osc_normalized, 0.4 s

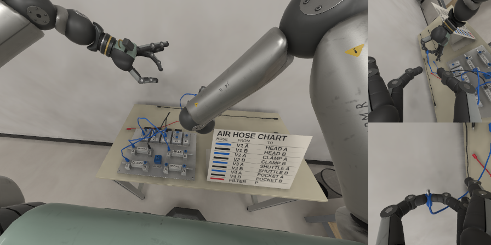R 630 -12 1178, 96 7 -26, -26 24 -93, 5, tips 0 -13 128, 23 78 145, 0 9 130, -23 78 145. L 557 158 1325, 21 -76 -61, -74 29 -61, 29, tips 0 24 145, 23 -103 129, 0 -22 147, -23 -101 130. Base. Head 6 49. Camera 130 11 1554, 65 6 -76, 10 -99 0

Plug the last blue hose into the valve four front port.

[0.011, -0.001, -0.006, 0.000, 0.000, 0.000, 1.00, 0.000, 0.000, 0.000, 0.000, 0.000, 0.000, 0.000, 0.000, 0.000, 0.000, 0.000, 0.000, 0.009, -0.001, -0.004, 0.000, 0.000, 0.000, 0.54, 0.000, 0.000, 0.000, 0.000, 0.000, 0.000, 0.000, 0.000, 0.000, 0.000, 0.000, 0.000, 0.000, 0.000, 0.000, 0.000, 0.000]
